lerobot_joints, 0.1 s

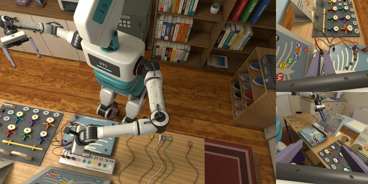R joints 138 115 -100 98 -42 100 -54, 310 -432 353, 42 79 -44, 88 -47 0, 128. L joints 96 36 -95 91 -77 50 -12, 574 30 202, 28 -57 -77, -90 -44 0, 11. Torso joints 317. Base. Camera 639 459 1145, -48 -24 -84, -47 88 2
{"right_j1.pos": 138.5, "right_j2.pos": 114.9, "right_j3.pos": -100.2, "right_j4.pos": 97.7, "right_j5.pos": -42.3, "right_j6.pos": 99.8, "right_j7.pos": -54.5, "right_grip.pos": 100, "left_j1.pos": 96.0, "left_j2.pos": 36.3, "left_j3.pos": -94.7, "left_j4.pos": 90.8, "left_j5.pos": -77.4, "left_j6.pos": 50.1, "left_j7.pos": -12.3, "left_grip.pos": 8, "t1.pos": 317.4, "forward.pos": 0.0, "left.pos": 0.0, "turn_left.pos": 0.0}

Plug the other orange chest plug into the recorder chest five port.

{"right_j1.pos": 138.5, "right_j2.pos": 114.9, "right_j3.pos": -100.3, "right_j4.pos": 97.6, "right_j5.pos": -42.4, "right_j6.pos": 99.8, "right_j7.pos": -54.5, "right_grip.pos": 100, "left_j1.pos": 89.7, "left_j2.pos": 43.9, "left_j3.pos": -92.7, "left_j4.pos": 93.0, "left_j5.pos": -76.3, "left_j6.pos": 43.2, "left_j7.pos": -20.0, "left_grip.pos": 0, "t1.pos": 317.4, "forward.pos": 0.1, "left.pos": -0.1, "turn_left.pos": 0.0}
